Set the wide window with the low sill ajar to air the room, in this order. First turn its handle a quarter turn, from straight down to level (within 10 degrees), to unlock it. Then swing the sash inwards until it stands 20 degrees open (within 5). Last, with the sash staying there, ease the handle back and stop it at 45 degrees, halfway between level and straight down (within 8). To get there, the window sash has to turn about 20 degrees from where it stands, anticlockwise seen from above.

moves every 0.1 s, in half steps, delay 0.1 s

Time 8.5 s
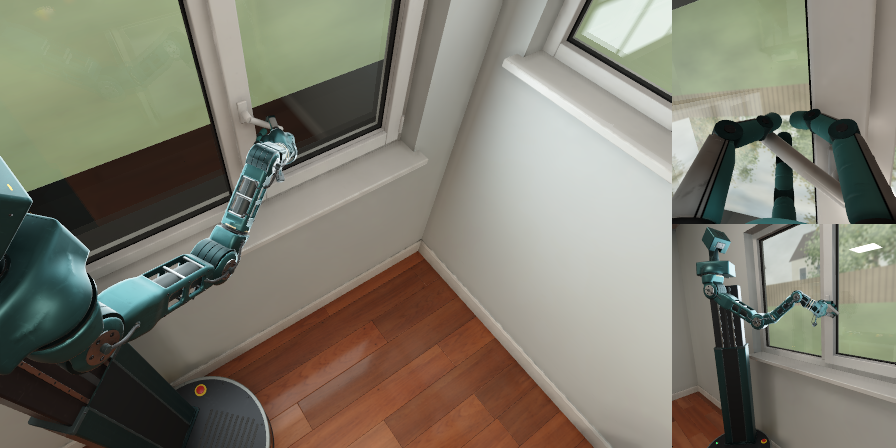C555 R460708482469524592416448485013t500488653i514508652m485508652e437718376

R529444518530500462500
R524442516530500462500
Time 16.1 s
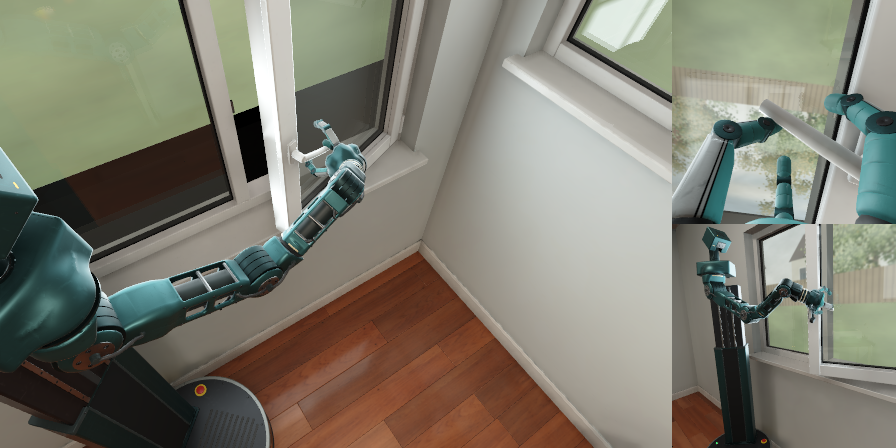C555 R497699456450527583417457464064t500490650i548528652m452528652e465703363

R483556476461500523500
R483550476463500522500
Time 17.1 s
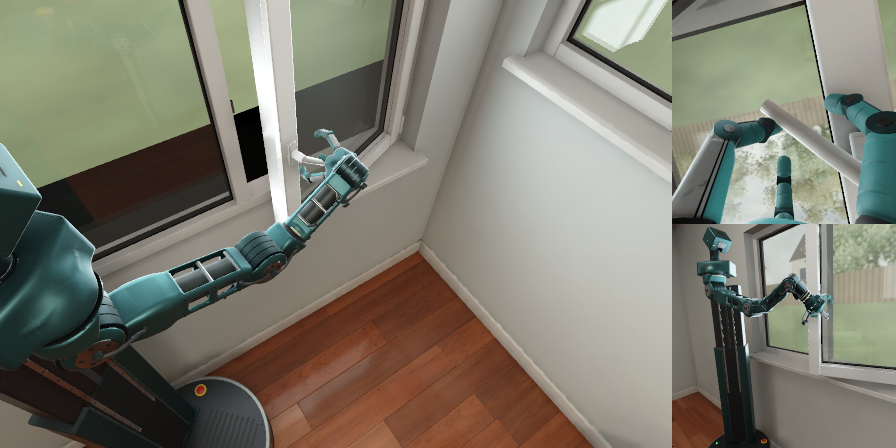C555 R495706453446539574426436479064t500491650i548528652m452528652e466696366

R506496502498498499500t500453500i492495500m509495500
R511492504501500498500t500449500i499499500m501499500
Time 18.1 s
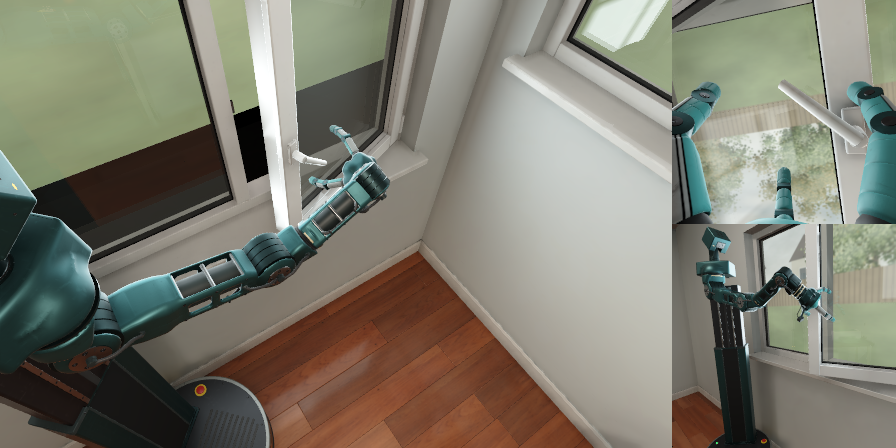C555 R509699441447538576423440476148t500417652i572542652m427542653e474688359

R537470444
R527480459
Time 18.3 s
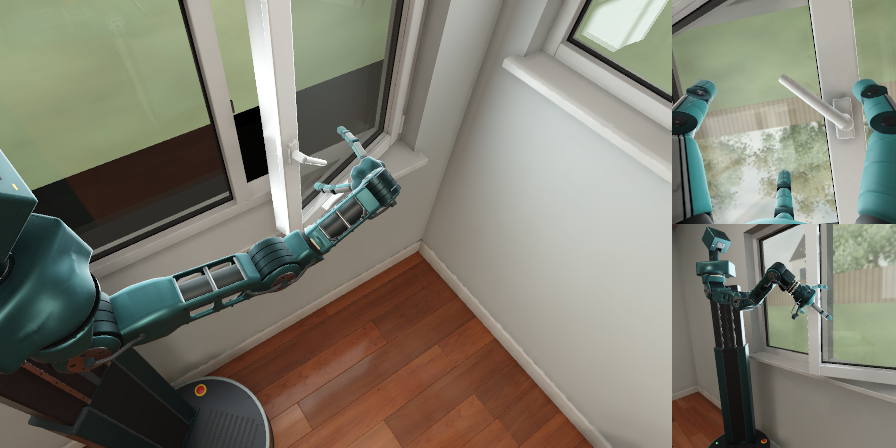C555 R513695435447538576423440476148t500416652i573542652m426542653e476686356

R515488474
R507494488
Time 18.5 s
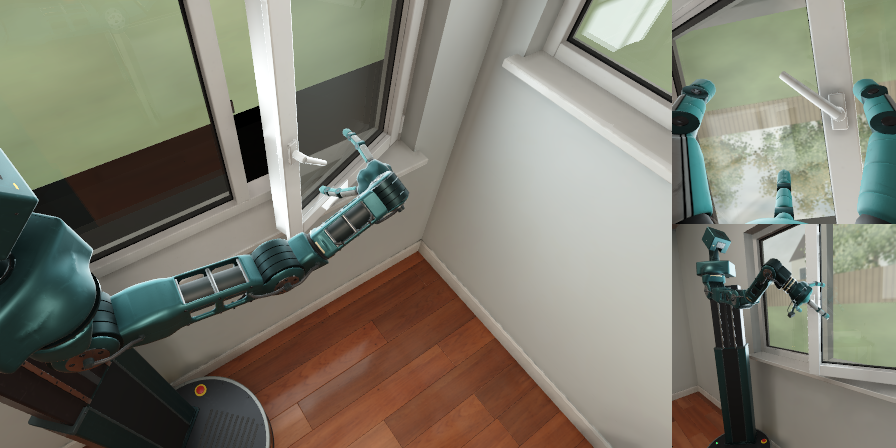C555 R515694432446538575424440476148t500415652i574542652m426542653e478685355

hold
R500500500
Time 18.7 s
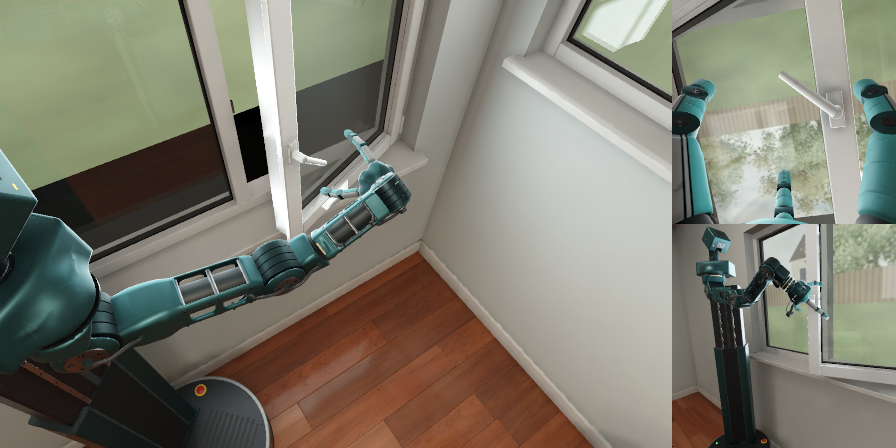C555 R515693431446538575424440476148t500416652i574542652m426542653e478684354

hold
hold
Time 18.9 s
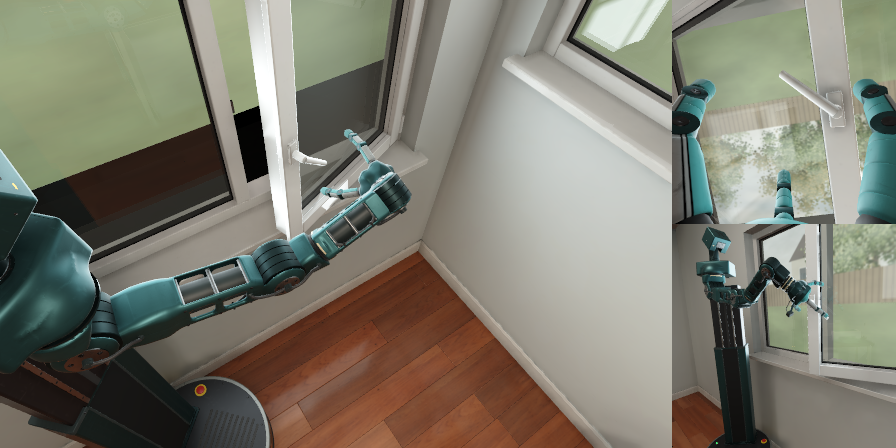C555 R515694431446538575424440476148t500416652i574542652m427542653e478685354

hold
hold
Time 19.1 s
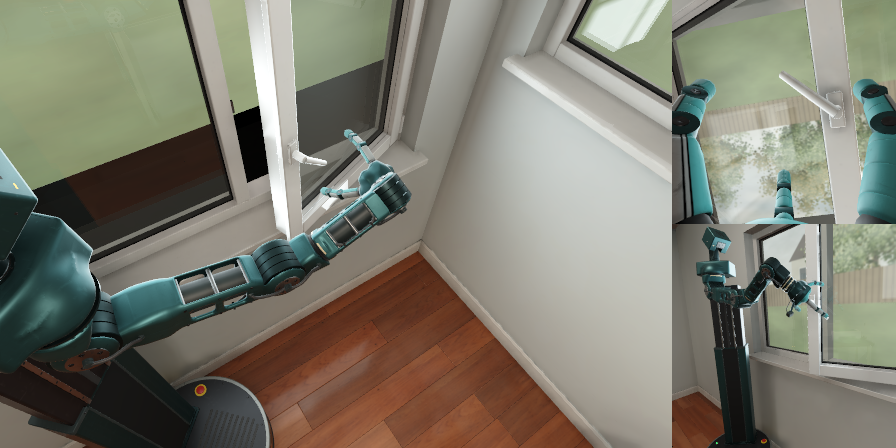C555 R515694431446538575424440476148t500416652i574542652m427542653e478685354

hold
hold
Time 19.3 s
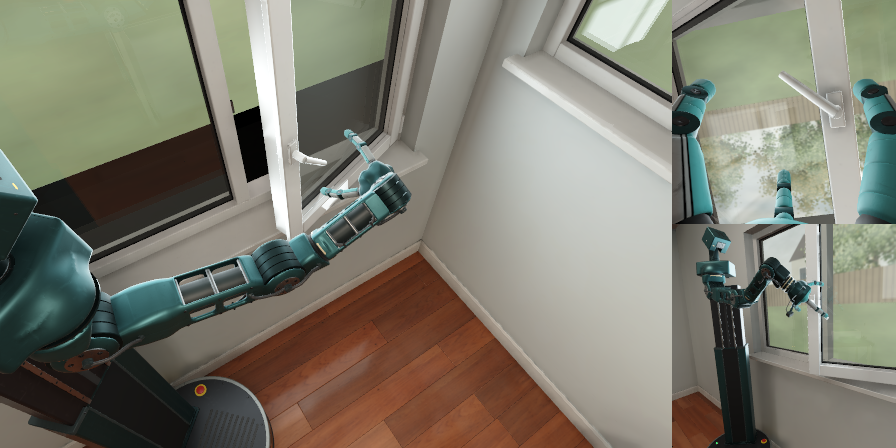C555 R515694431446538575424440476148t500416652i574542652m427542653e478685354

hold
hold
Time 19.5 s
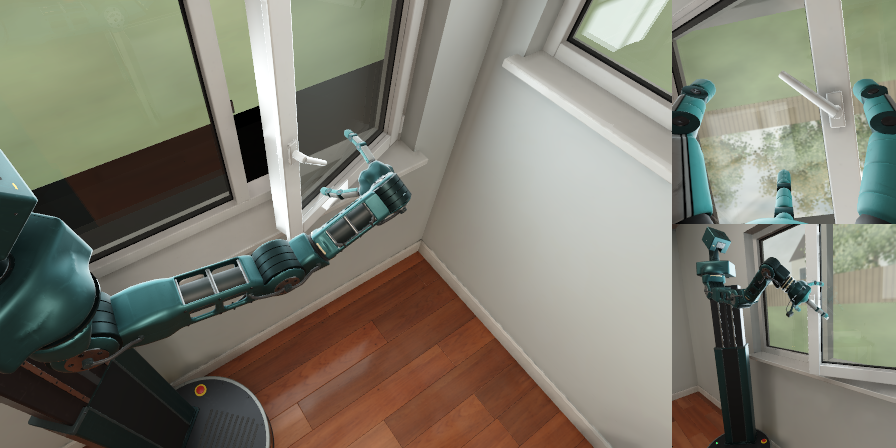C555 R515694431446538575424440476148t500416652i574542652m427542653e478685354

hold
hold
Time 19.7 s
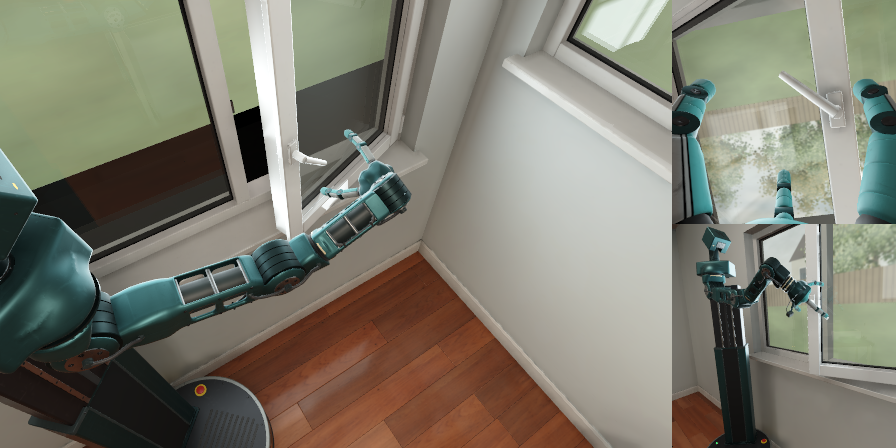C555 R515694431446538575424440476148t500416652i574542652m427542653e478685354

done
